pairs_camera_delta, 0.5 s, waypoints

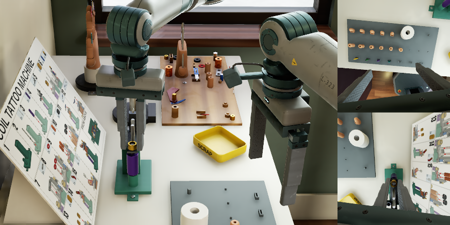R -76 63 1175, -1 86 51, -99 -8 11, 22. L 180 108 992, -1 86 50, -26 -49 83, 128. Base. Camera 767, 1 -86 -50

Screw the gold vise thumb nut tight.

R: position x=+0 y=+0 z=+1 rotation rx=+0.6 ry=-47.6 rz=-27.5 | L: position x=+0 y=+0 z=+0 rotation rx=-0.2 ry=+0.0 rz=+0.0 | base forward=+0 left=+0 turn_left=+0.0
